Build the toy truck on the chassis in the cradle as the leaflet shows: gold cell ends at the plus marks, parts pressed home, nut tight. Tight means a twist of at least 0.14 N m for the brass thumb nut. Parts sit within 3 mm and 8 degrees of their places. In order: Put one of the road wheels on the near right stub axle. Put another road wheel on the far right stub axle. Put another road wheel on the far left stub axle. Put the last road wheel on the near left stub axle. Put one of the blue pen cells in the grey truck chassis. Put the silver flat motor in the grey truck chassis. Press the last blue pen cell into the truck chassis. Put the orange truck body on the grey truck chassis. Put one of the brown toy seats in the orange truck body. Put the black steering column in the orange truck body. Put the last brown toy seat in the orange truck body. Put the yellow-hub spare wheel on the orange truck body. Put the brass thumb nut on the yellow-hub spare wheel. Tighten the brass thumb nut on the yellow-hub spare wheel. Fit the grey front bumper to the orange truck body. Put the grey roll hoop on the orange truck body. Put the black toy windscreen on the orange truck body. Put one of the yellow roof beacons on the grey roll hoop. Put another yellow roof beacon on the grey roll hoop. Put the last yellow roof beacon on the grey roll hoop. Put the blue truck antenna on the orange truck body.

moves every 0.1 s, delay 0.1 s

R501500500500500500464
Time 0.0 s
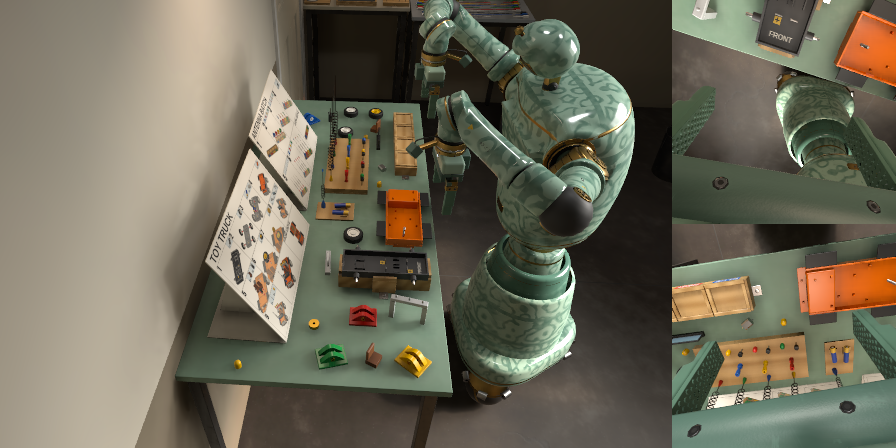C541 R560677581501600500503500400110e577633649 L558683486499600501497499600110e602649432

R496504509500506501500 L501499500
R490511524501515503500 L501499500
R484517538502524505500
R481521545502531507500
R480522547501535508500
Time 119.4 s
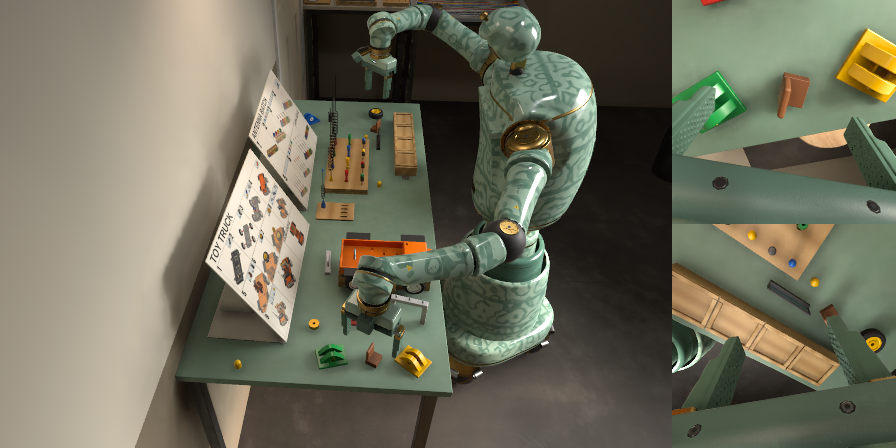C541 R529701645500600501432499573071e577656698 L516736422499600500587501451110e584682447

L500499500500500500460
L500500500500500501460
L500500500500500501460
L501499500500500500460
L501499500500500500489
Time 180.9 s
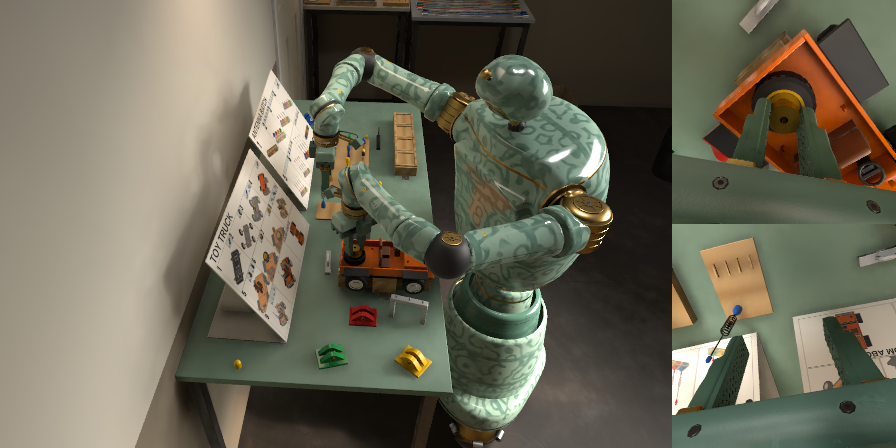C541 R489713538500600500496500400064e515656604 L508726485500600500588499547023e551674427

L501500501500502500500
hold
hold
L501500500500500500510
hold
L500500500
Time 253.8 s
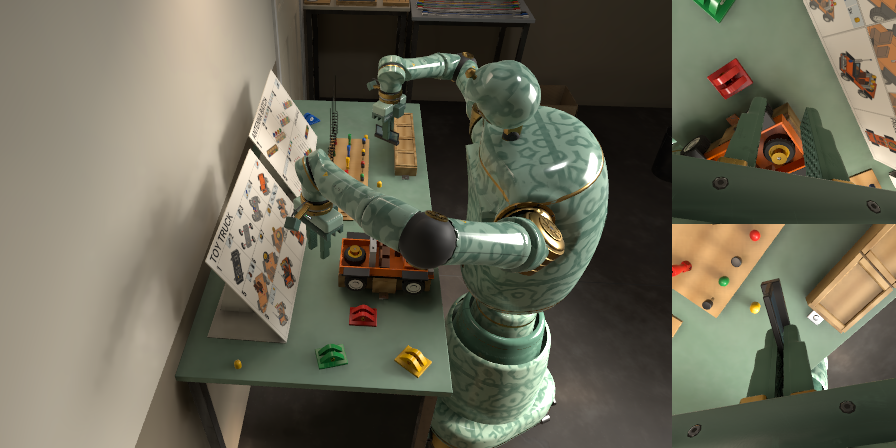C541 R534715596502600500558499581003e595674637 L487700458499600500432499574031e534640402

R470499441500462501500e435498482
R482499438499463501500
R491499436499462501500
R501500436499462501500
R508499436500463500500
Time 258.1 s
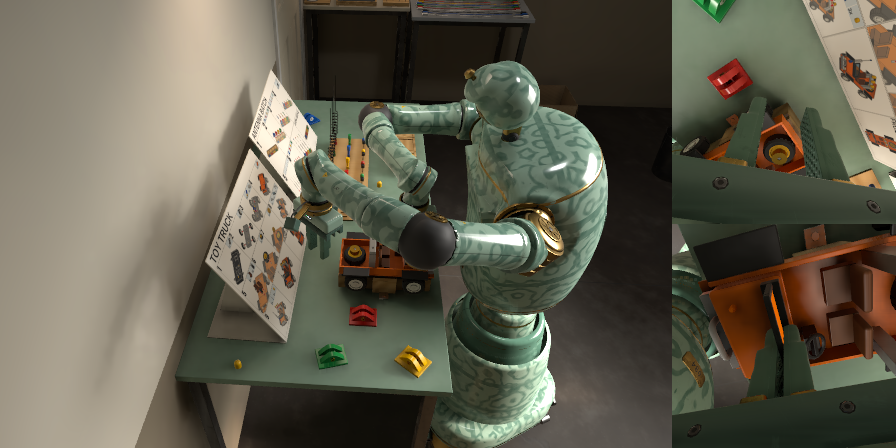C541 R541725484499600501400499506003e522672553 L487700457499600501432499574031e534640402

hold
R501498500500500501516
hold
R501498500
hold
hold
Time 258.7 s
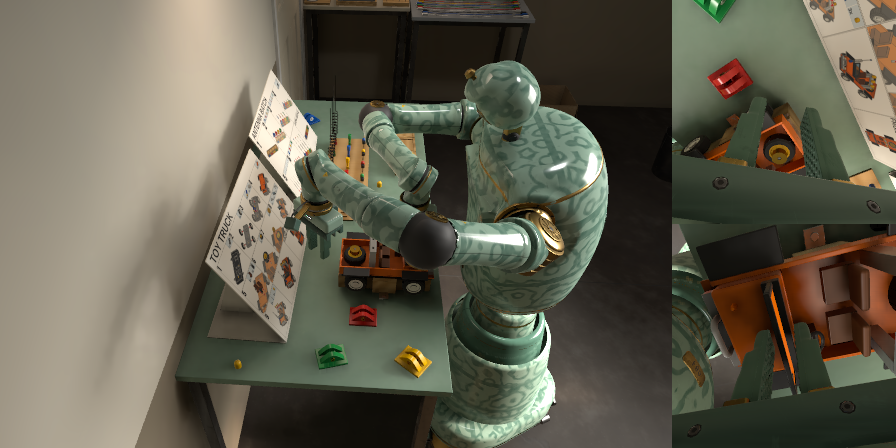C541 R541724484499600501400499506019e522671552 L487700457499600501432499574031e534640402

hold
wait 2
R500479500 L500500482500496500500
R500461504500502500500 L499500463500491500500
R499461523500512500500e501483524 L498499449500486500500
R496473546500523499500 L498499447500485500500
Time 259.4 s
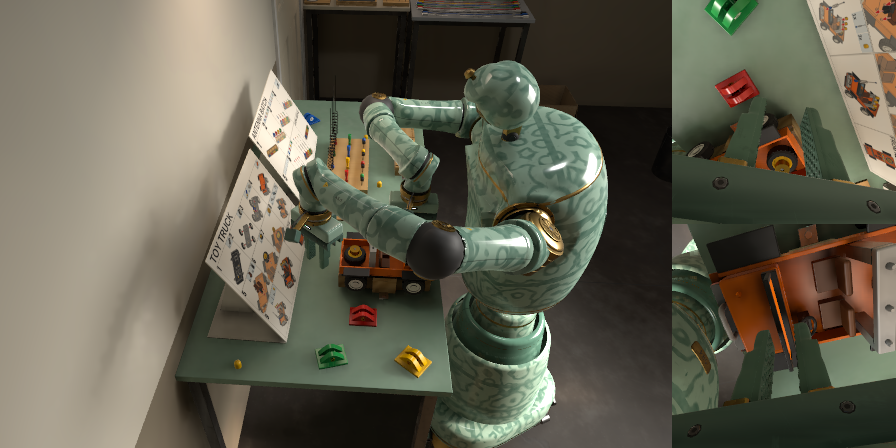C541 R540712487498600500401498513019e523665556 L487700444499600501424499565031e539641394

R493485562500530499500 L498500455500487500500
R493494566500533500500 L499500465499491500500
R494498567501536500500 L500499479499495500500
R494500567501537499500
R493500567500538499500
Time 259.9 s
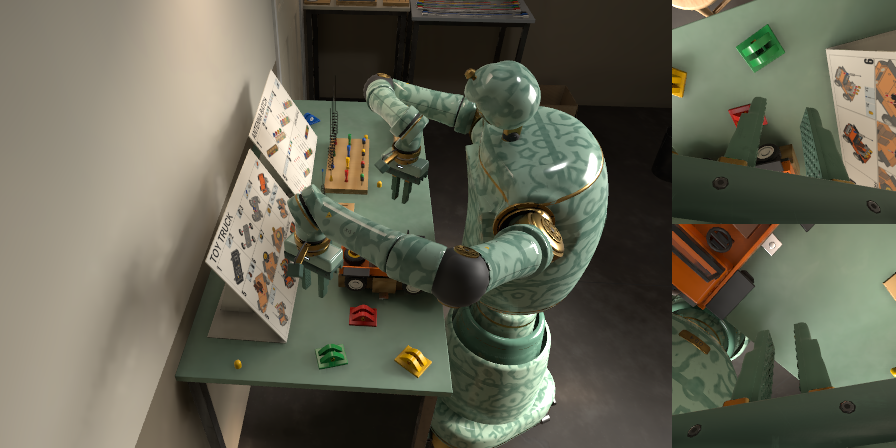C541 R537708520499600500426499567019e529667590 L486700429499600501416499554031e545644386

R494500566500539500500
R494500564501540500500e542510557
R495500562501540499500
R495501561501539499500
R495501560501539500500
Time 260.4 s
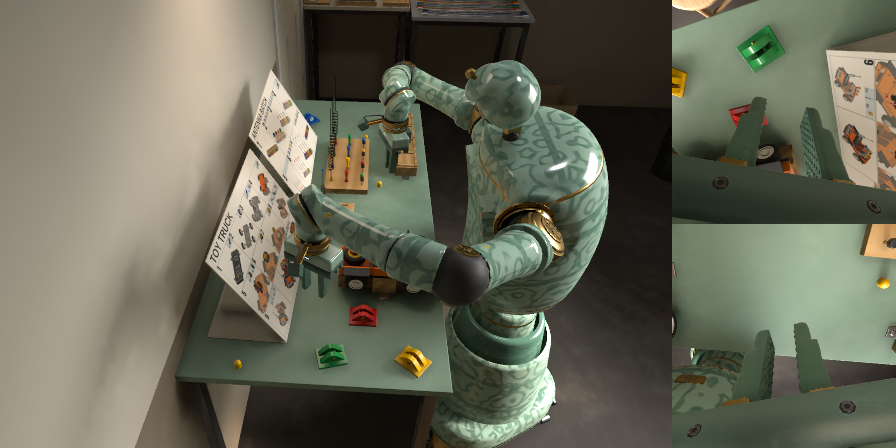C541 R534709553500600500487500599019e552672620 L486700429499600501416499554031e545644386

R495500559501539500500
R495500559501539500500
R495500559501539500500
R495500559500540500500
R495500558500540500500
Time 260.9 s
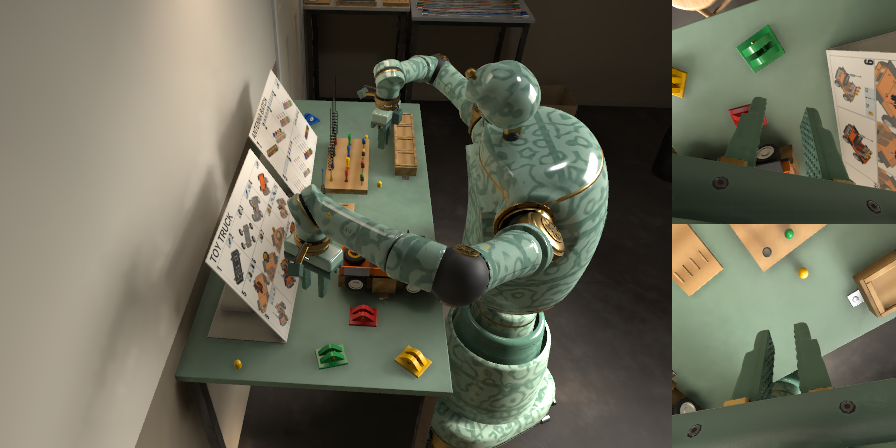C541 R531708580499600500548500588019e573673632 L486700429499600501416499554031e545644386

R495500559501539500500
R495500559501539499500
R495500559500540499500
R495500560500540500500
R495500561501539500500
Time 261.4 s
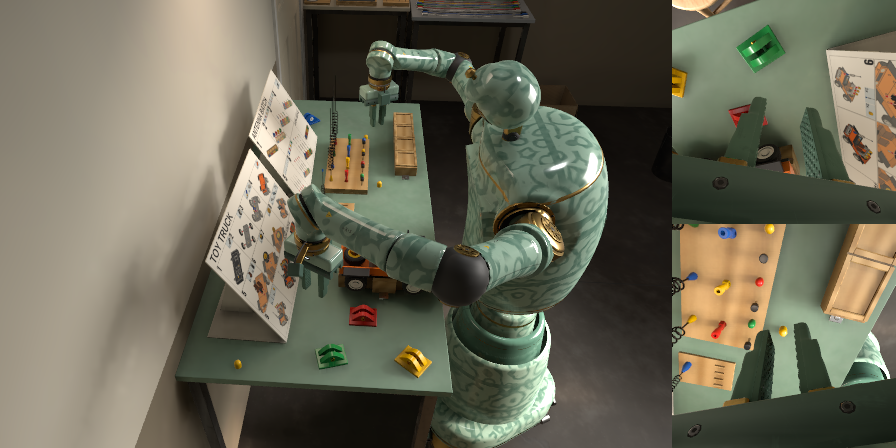C541 R528708611500600499594500535019e591674636 L486700429499600501416499554031e545644386

R494501562501539500500
R494503563501539500500
R495510563501539500500
R495520561501539500500
R496536551501537500500
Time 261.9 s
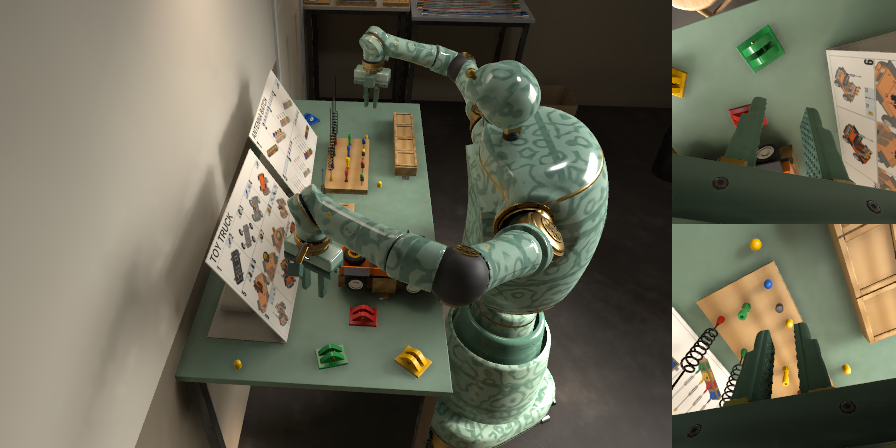C541 R525711643500600499594500466019e594674637 L486700429499600501416499554031e545644386

R497550539501536499500
R499557523501533500500
R500558511501529500500
R501549504501521500500
R500538501500514501500
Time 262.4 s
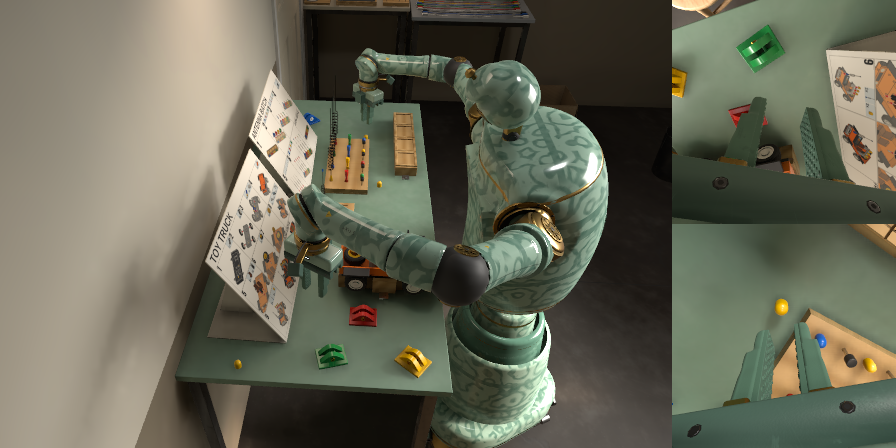C541 R524737657501600500560499420019e592677636 L486700429499600501416499554031e545644386

R501521501500507501500
R501508500
R501501500
hold
hold
hold
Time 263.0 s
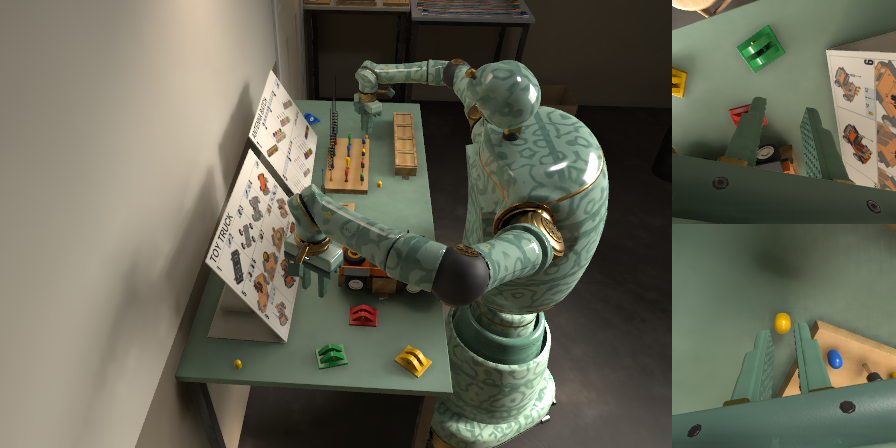C541 R524745657500600500553500415019e591679636 L486700429499600500416499554031e545644386

R501500500 L500500500
hold
R501500500 L500500501
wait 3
R501499500500500500515
hold
hold
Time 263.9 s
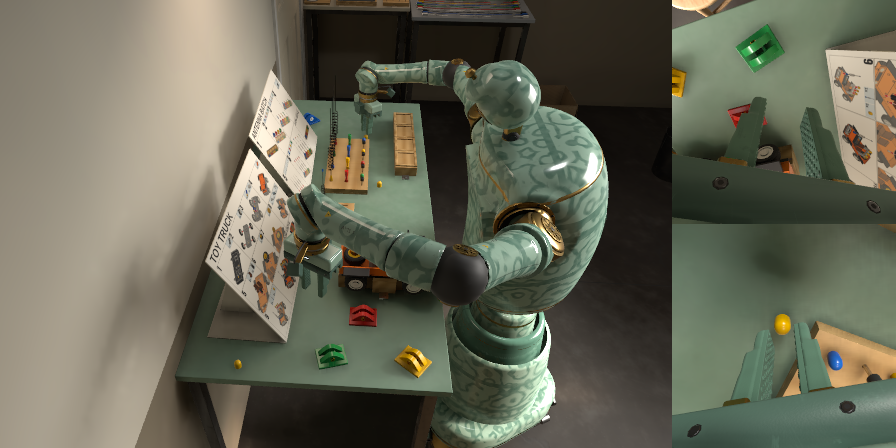C541 R524745657500600500553500415033e592679636 L486700430499600500416499554031e544644387

hold
R500503500
R499510501
R499516501501500499500
R500518500
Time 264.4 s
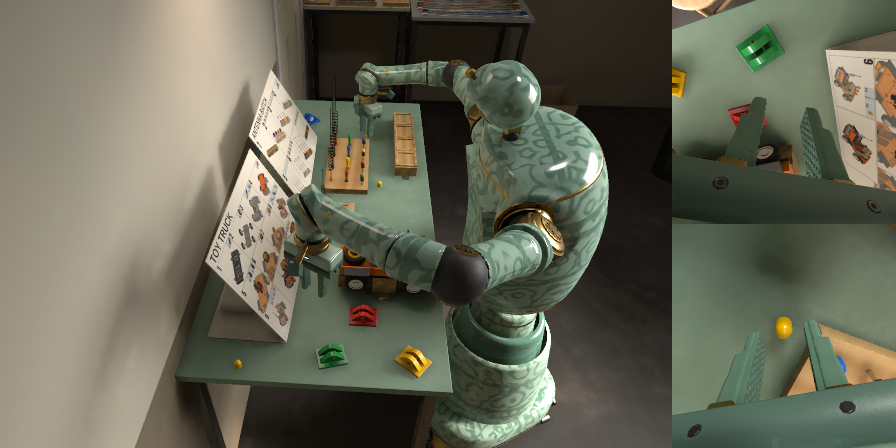C541 R524747658501600500553500415034e591680636 L486700430499600500416499554031e544644387

R501514500
R501506500
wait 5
R500499500
hold
hold
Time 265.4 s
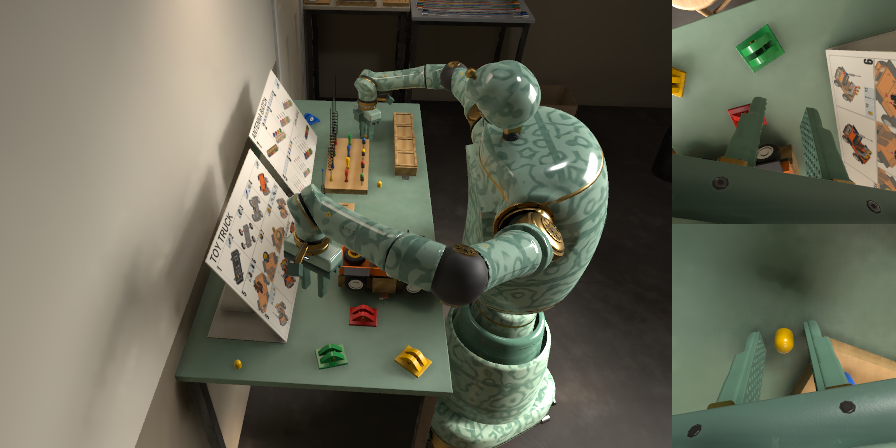C541 R524752658501600501553500415034e590681636 L486700430499600500416499554031e544644387

hold
R500499500500500500466
hold
hold
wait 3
R501483500500495500500
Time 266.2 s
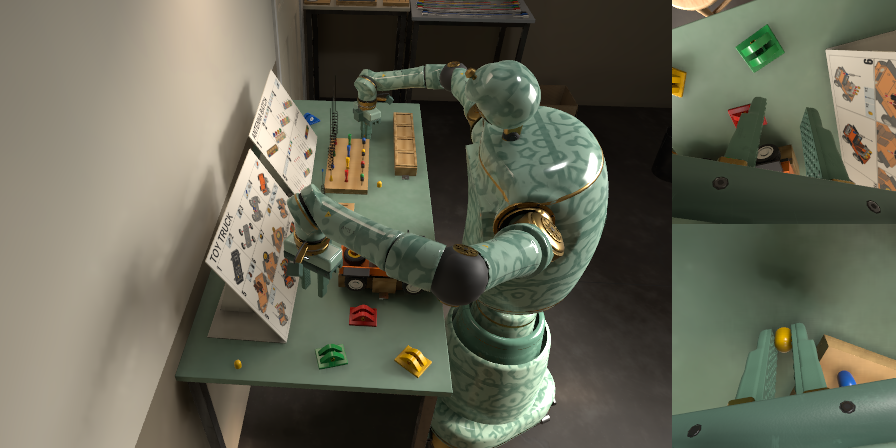C541 R524752658501600501553500415014e589681636 L486700430499600500416499554031e544644387

R501464500500489500500
R500449500500482500500
R499442498500476500500
R499438494500472500500
R500439487500470499500
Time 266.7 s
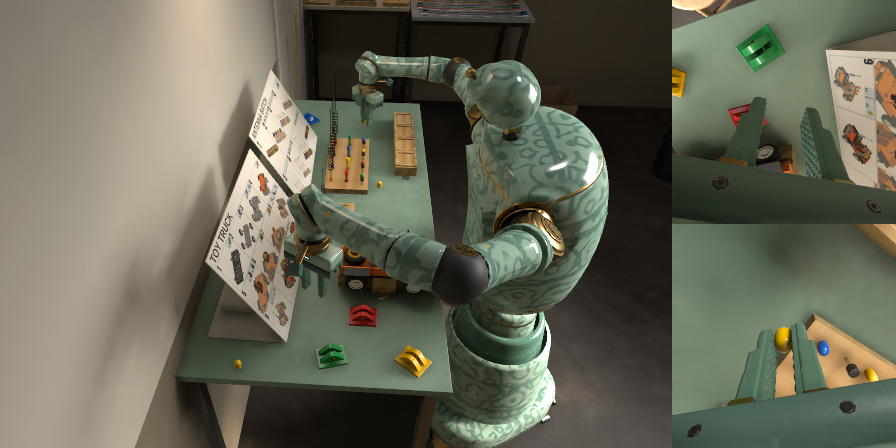C541 R523733658500600501572501430014e592678636 L486700430499600500416499554031e544644387

R499446474500468499500
R498455461500467499500
R498469450500466499500
R499481442499465499500
R499492438499464499500
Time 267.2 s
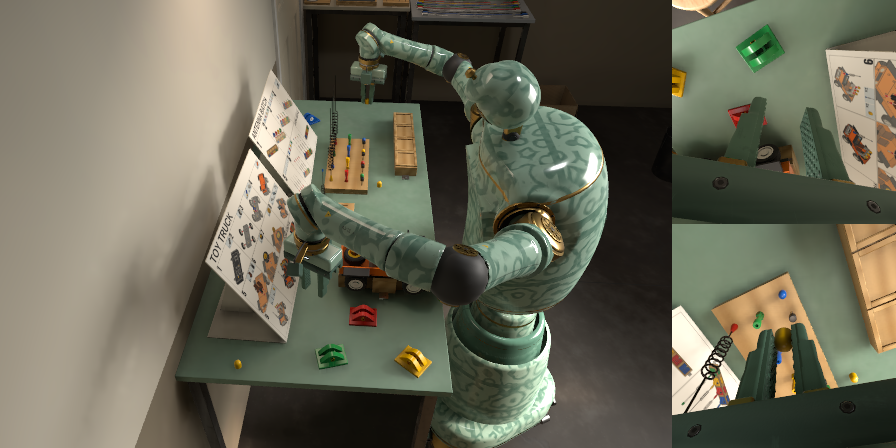C541 R522707639501600502599500487014e590674636 L486700429499600500416499554031e544644387

R499498437499463500500
R499500438499463500500
R499500438499463499500
R499500439499463499500
R499501440499463499500
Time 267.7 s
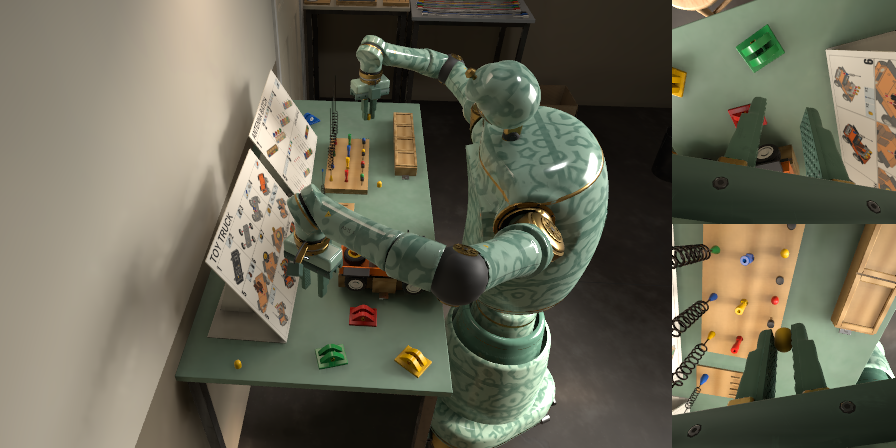C541 R521706607500600502586499551014e581675634 L486700430499600500416499554031e544644387

R499500440499463500500
R499500439499462500500e464498487
R499500440499463500500
R499500440499463500500
R499500439499463500500
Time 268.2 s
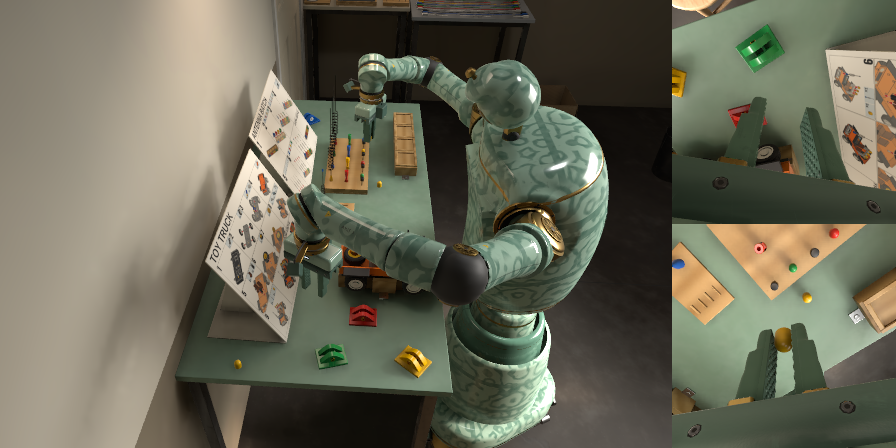C541 R521706580500600501542499591014e566674629 L486700430499600500416499554031e544643387

R499500439499463500500
R500501439499463500500
R500501438499463500500
R499500437500463500500
R499500436500463500500
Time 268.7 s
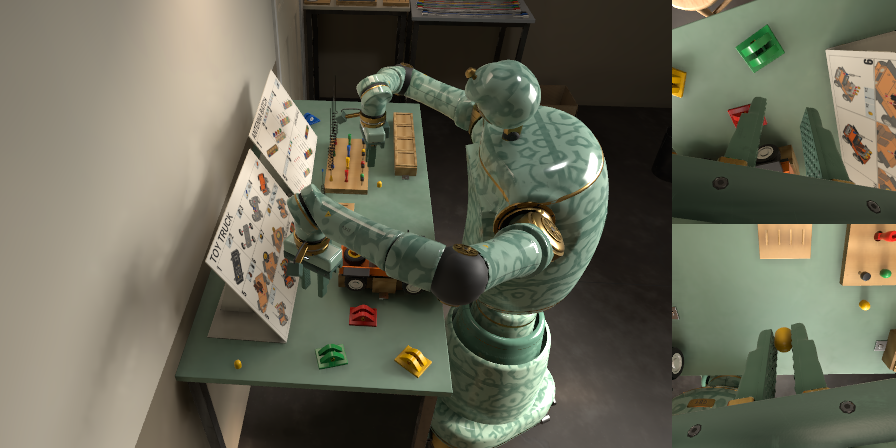C541 R520707548500600501477499597014e543672612 L486700430499600500416499554031e544643387

R500500436499463500500
R500500436499464500500e471496445
R500500435499466500500
R500501435499467500500
R500501436499468500500
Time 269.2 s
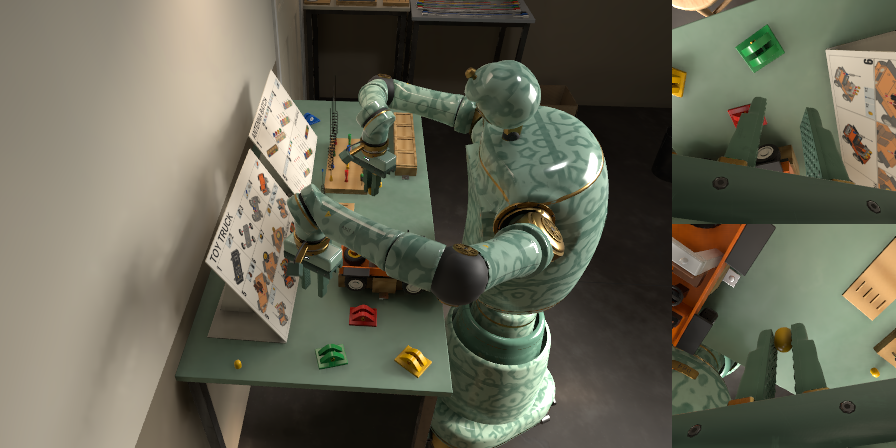C541 R519707516500600502423499563014e526668584 L486700430499600500416499554031e544644387

R500501437499470500500
R500503439499473500500
R500506445499476500500e500499449
R501512459499482501500e501506462
R501516475499488501500e500512478
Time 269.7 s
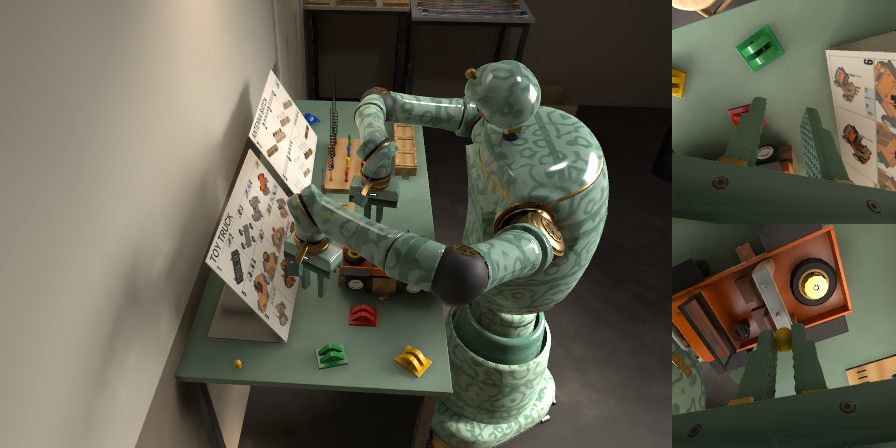C541 R518708482500600502401500514014e523664550 L486700429499600500416499554031e544643387

R501513488e500509490
R500505496499498500500
R501500499
hold
hold
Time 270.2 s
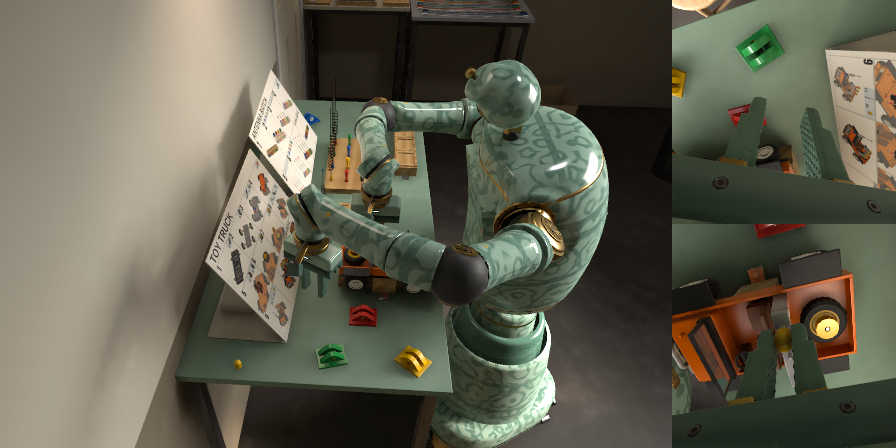C541 R518713478500600501400500506014e523667548 L486700429499600500416499554031e544643387

hold
R500499500
hold
R500500500
hold
hold
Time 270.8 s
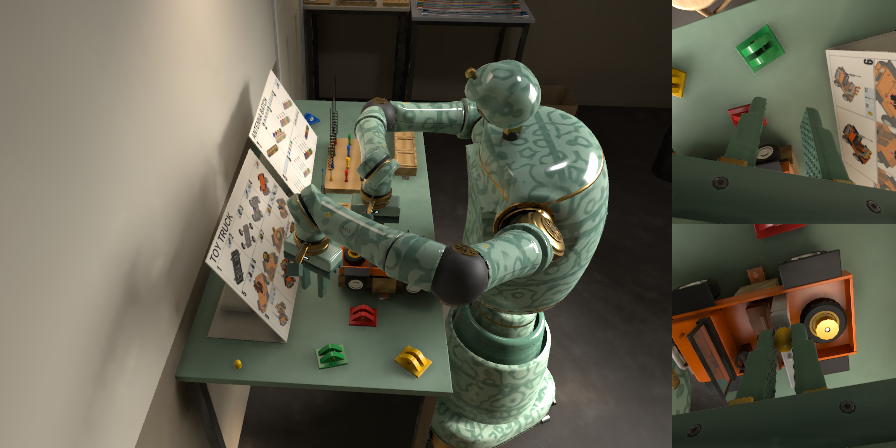C541 R518713478500600501400500506014e523667548 L486700429499600500416499554031e544643387

hold
R501501500
R502503500
R502504500
R501503500
R500504500
R500505500
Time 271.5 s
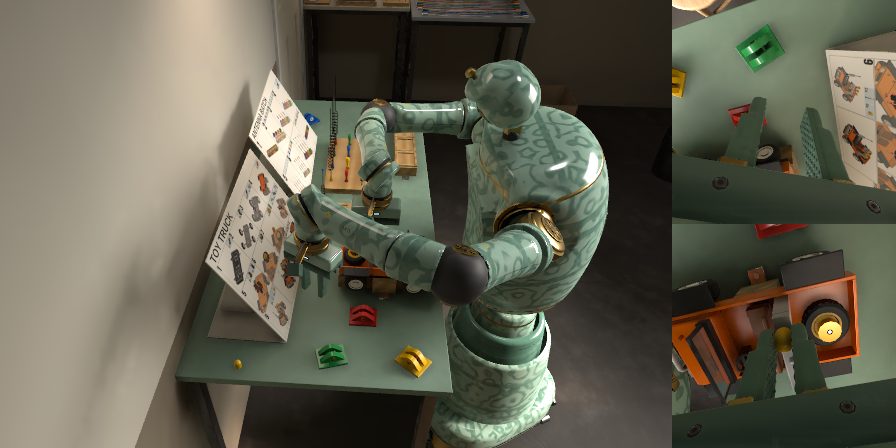C541 R518715478500600501400500506014e523668548 L486700429499600501416499554031e544643387

R501504500
hold
hold
hold
R500501500
R500503500
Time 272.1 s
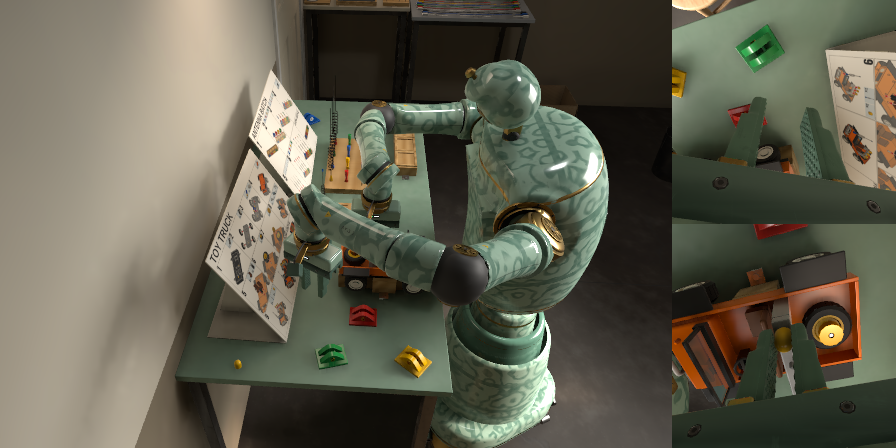C541 R518716477500600501400500506014e523669548 L486700429499600501416499554031e544643387

R500505500
R500506501
R500508501
R500509501
R500509500
R500508500
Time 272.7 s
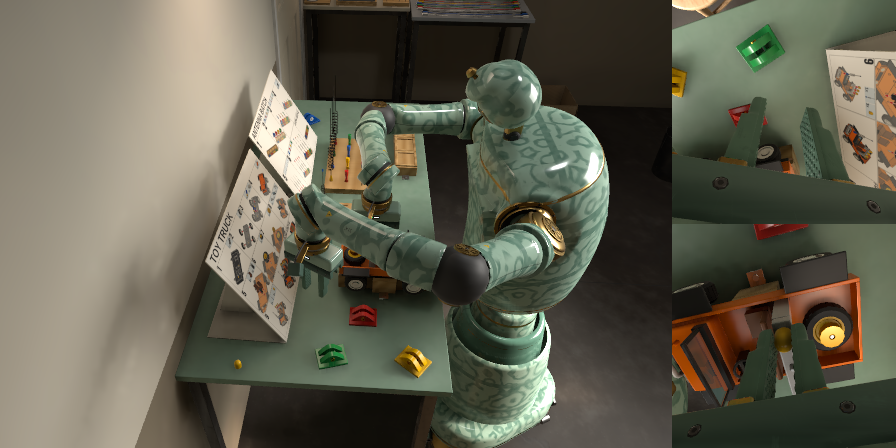C541 R518717477499600500400499506014e523669548 L486700430499600500416499554031e544643387

R500505500
R500501500
R500499500
R500497500
R500496500
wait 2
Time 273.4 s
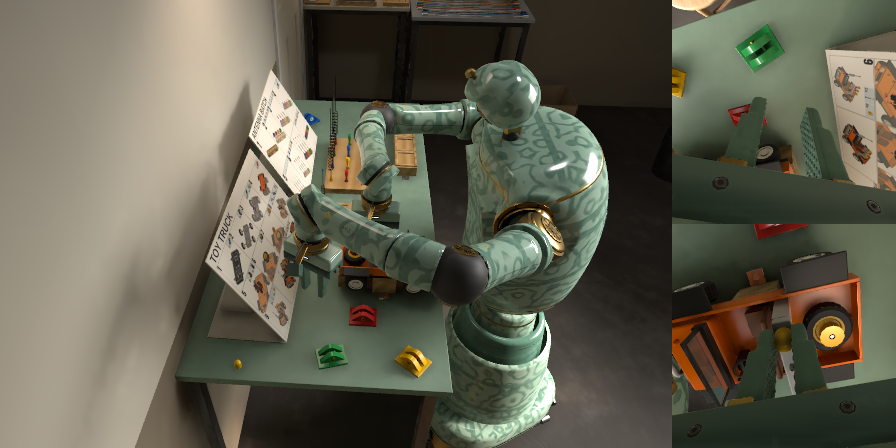C541 R518717478500600501400500506014e523669548 L486700429499600501416499554031e544643387

hold
R500497500500500500516
hold
hold
hold
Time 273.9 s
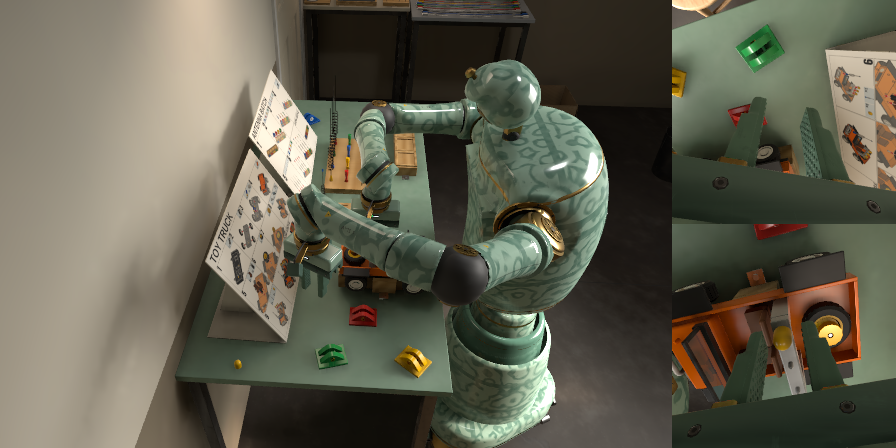C541 R518716477500600500400500506030e523668548 L486700429499600501416499554031e544643387

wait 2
R501486500
R502475504500502500500
R503478522500509500500
R505490542500518500500e497502540
R506503555500524500500e498514552
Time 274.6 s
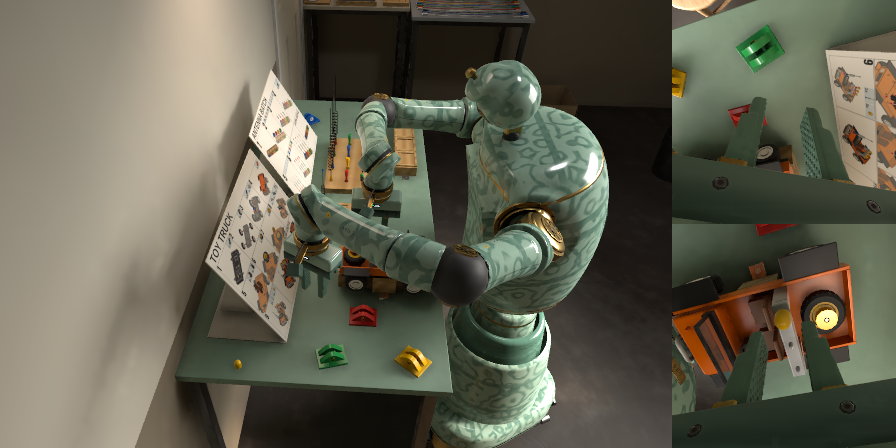C541 R519709481500600500401500511030e523664551 L486700429499600501416499554031e544643387

R507512559500527499500e502520556
R507516559501530499500e506522557
R507518558501531500500
R507519559501532500500
R507519559501533499500
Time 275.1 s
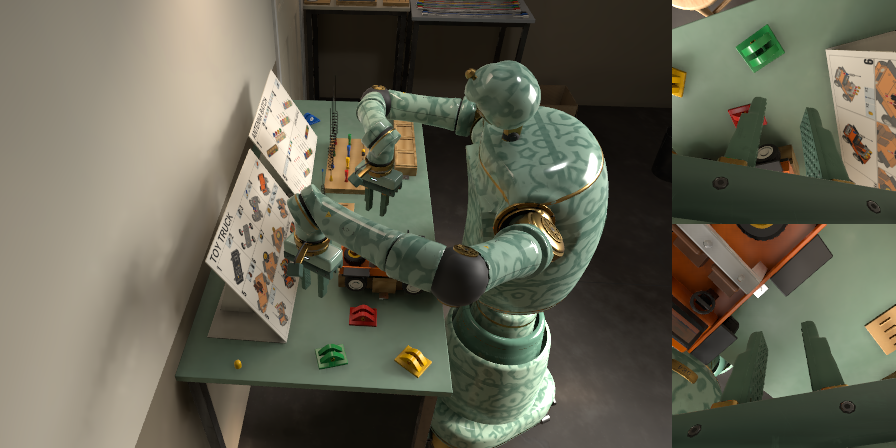C541 R522714510500600500418500557030e525674580 L486701429499600501416499554031e544644387

R508519559501534499500
R508519559501535499500
R508519559501535500500
R508519559501535500500e546518549
R508519559500534500500
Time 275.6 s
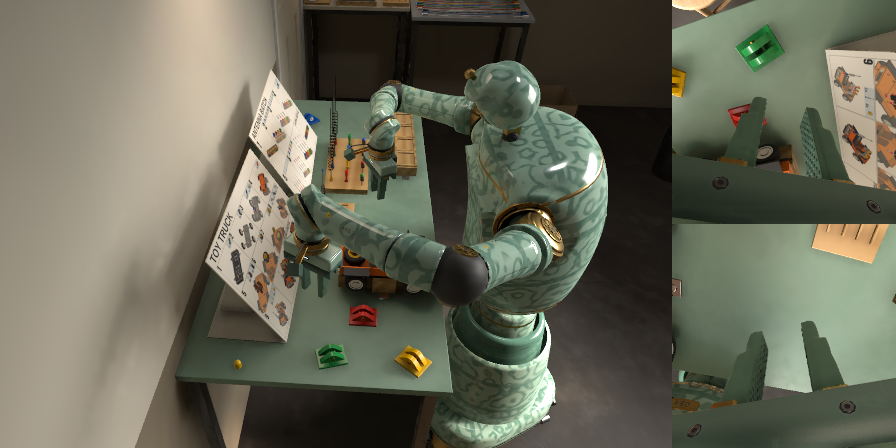C541 R526724541500600500466500594030e541684609 L486700429499600501416499554031e544644386

R508520559501533499500
R508520559501531499500
R507520557501529500500
R507520554501526500500
R507521548501522500500
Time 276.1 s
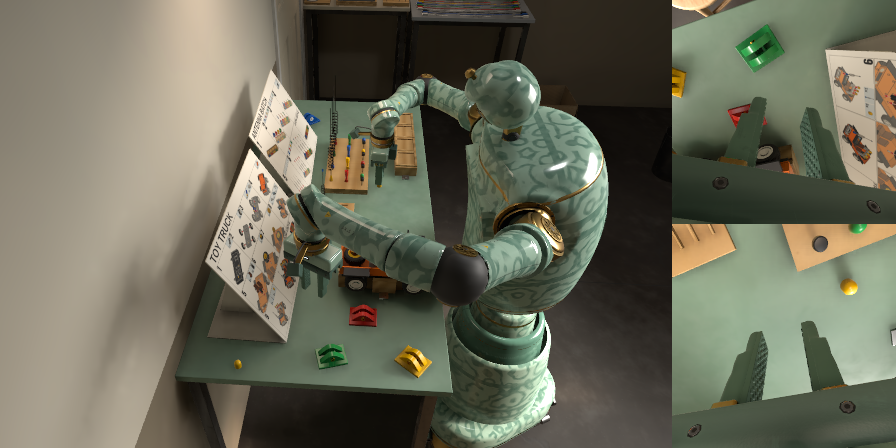C541 R530735574501600500528500596030e575687632 L486700430499600501416499554031e544644387

R505522534501515500500
R503522520501510500500
R501513509
hold
R500500500
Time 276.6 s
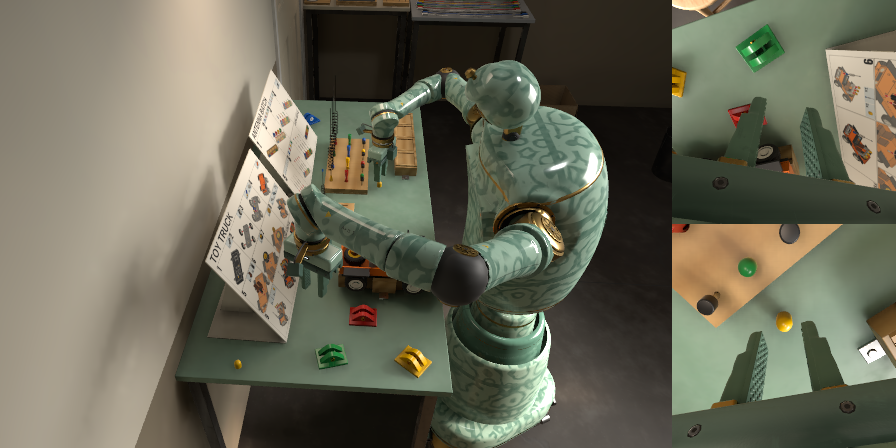C541 R532744587501600501547499588030e584686634 L486700429499600501416499554031e544644387

hold
R501501500500500500504
R501507500
R500515499
R500518499499500501500
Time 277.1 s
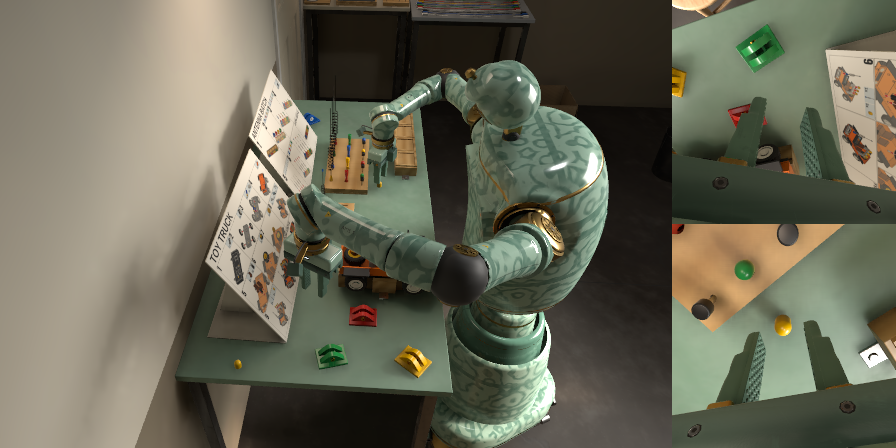C541 R532748587501600501547498588034e584687634 L486700430499600500416499554031e544644387

R500517500
R501510500
hold
hold
hold
R500500500500500500466
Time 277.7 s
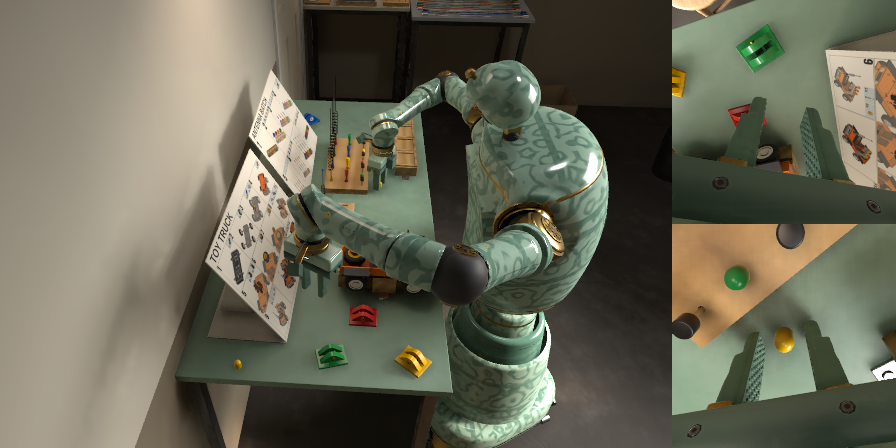C541 R532752586500600500547499589034e584688634 L486700429499600500416499554031e544644387

hold
hold
hold
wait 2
R500485491500494500500
R499471480500487500500
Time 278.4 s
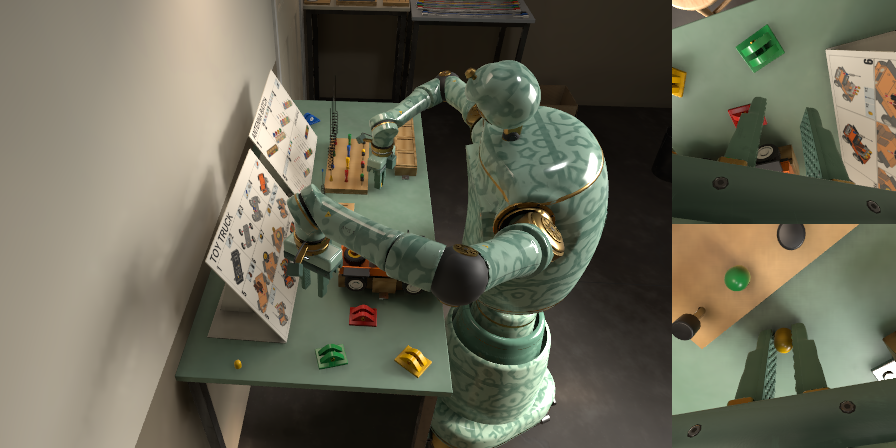C541 R532753586500600500547499588015e584688634 L486700430499600500416499554031e544644387

R496466464501479500500
R494469451501472500500
R493472443500466500500
R493473441500463499500
R493474442500462499500
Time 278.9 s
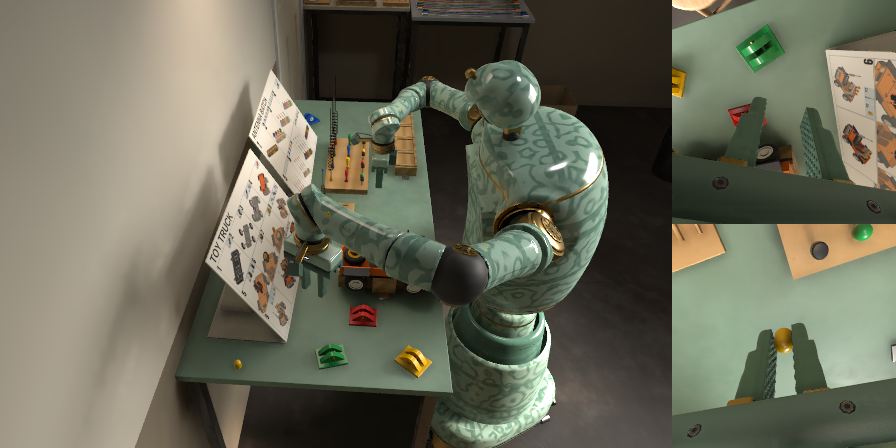C541 R529736564500600501500499600015e559690624 L486701430499600500416499554031e544644387

R493475442500462500500
R493477444499462500500
R494477444499462500500
R493476444499462500500
R493476443499462500500
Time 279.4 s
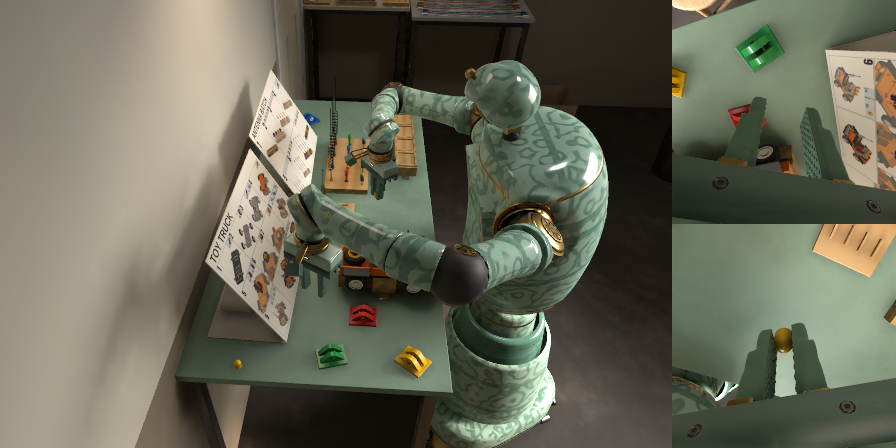C541 R525725537500600501441499581015e538684605 L486700430499600500416499554031e544644387

R493476441499463500500
R493476440499464500500
R493478442499467500500
R494482447499472501500
R495495459499480501500
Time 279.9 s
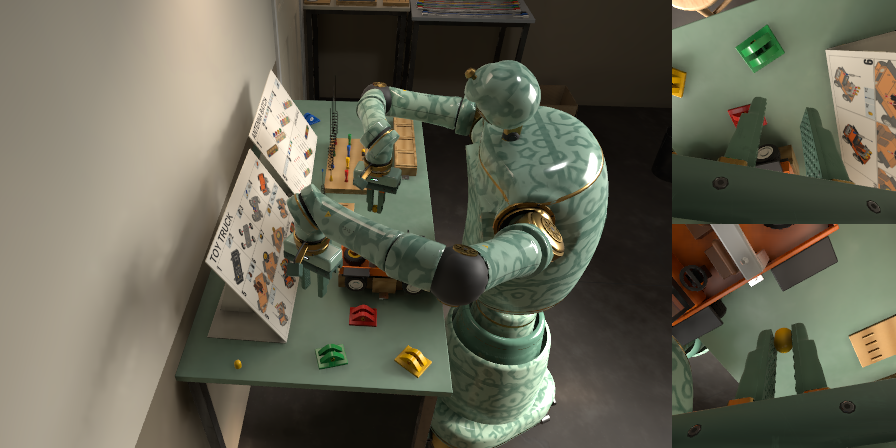C541 R521712503500600502402500522015e523667570 L486701429499600500416499554031e544644387

R497505473498488500500
R498507487498494500500
hold
hold
hold
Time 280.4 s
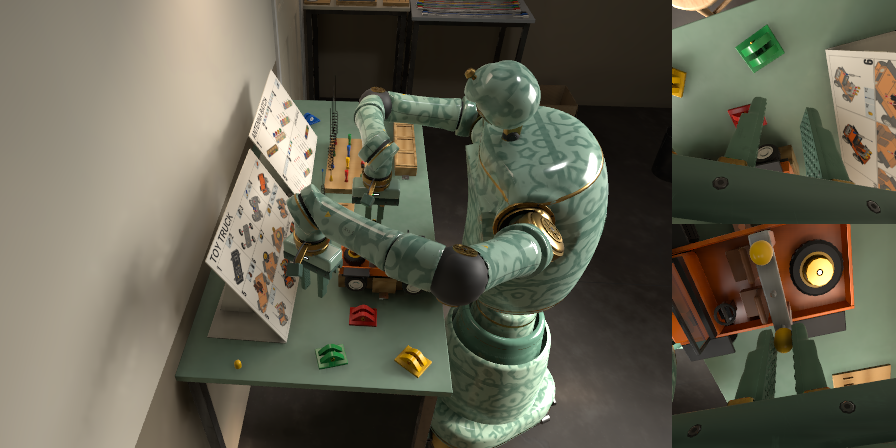C541 R519713494500600501400499506015e523667564 L486701430499600500416499554031e544644387

R501502500500500499500
R501503500e499507499
R501504500
R501504500
R501505500
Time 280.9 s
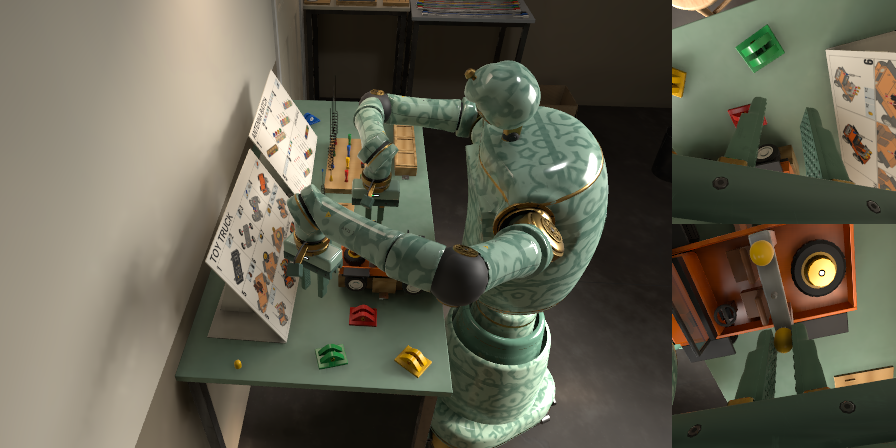C541 R519714494500600501400500506015e522669564 L486701429499600501416499554031e544644387

R501506500
R500504500
hold
hold
R501501500
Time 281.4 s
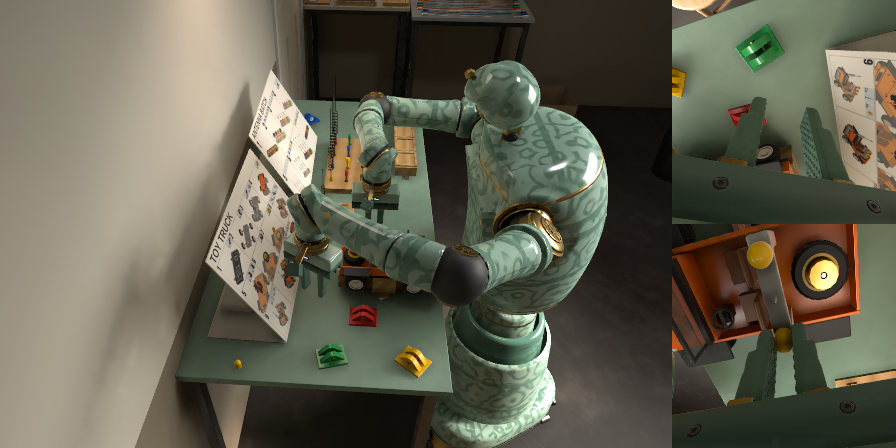C541 R519716493500600501400500506015e522671564 L486700429499600501416499554031e544644387

R501503500
R500505500
R500506500
R500508500
R500509500
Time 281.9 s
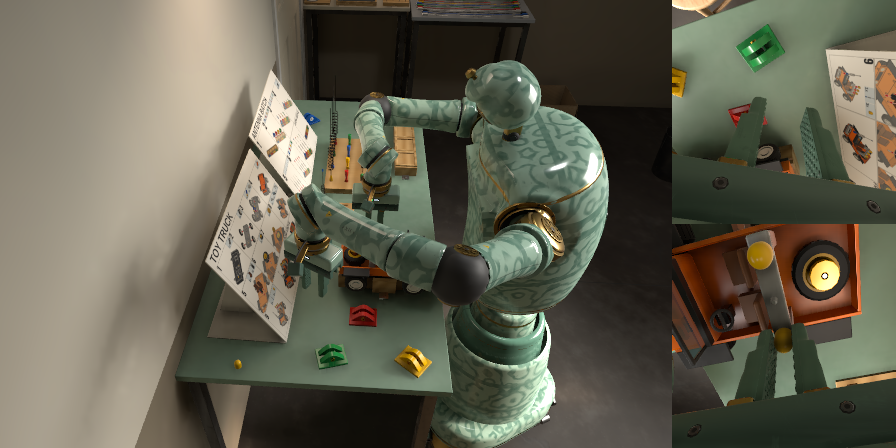C541 R520717494500600501400500506015e522671564 L486700430499600500416499554031e544644387

R500509500
R500508500
R500505500
R500501500
R500499500
R500497500
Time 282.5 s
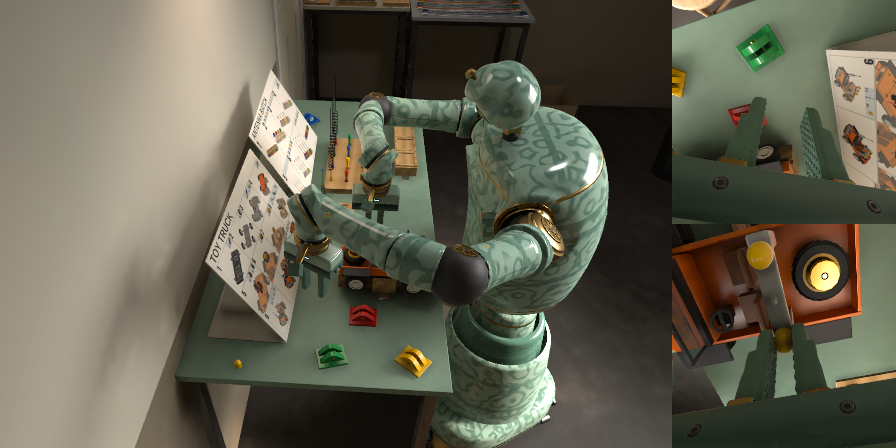C541 R519717494500600501400500506015e522671564 L486701429499600500416499554031e544644387

R500496500
hold
hold
R501497501
R501497501500501500516
hold
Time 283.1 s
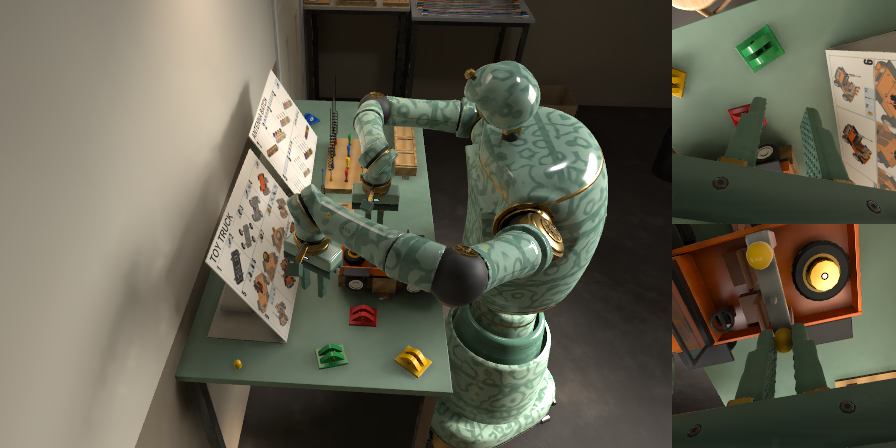C541 R519717493500600501400500505015e522671564 L486700429499600501416499554031e544644387

hold
hold
hold
hold
R501486500 L510508490500503500503
R499472502 L520517479500506500500
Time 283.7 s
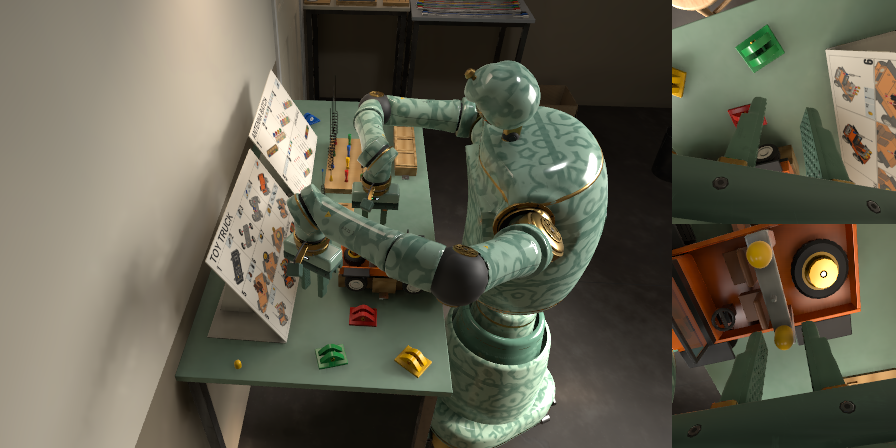C541 R519716494501600501400501506031e522670564 L486701429499600500416499554031e544644387

R490466515500505500500 L528525470500509500500
R481469532500511500500 L532529466500511500500
R474476542500514500500 L532530467500512499500
R474483542500514500500 L530528469500511499500
R477489535500512500500 L526523474500509499500
